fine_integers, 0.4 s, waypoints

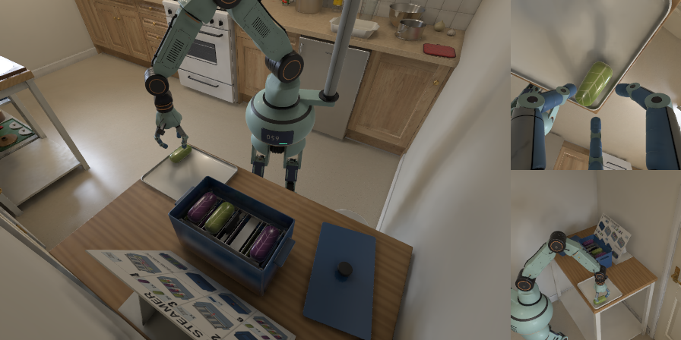R 278 -385 79, 2 4 -100, -41 -91 -5, 66, tips 0 -41 147, 36 21 146, -36 20 146. Base. Camera 1013 41 750, -68 -10 -72, -15 99 0
27817,-38481,7908,-30280,6416,-122,6632,0,-4119,14654,3563,2062,14641,-3566,2048,14638,0,0,0

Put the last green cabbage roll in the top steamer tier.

27855,-38284,2823,-30240,7178,-49,6671,0,-4050,14662,3559,2125,14645,-3590,2056,14641,-18,1,1
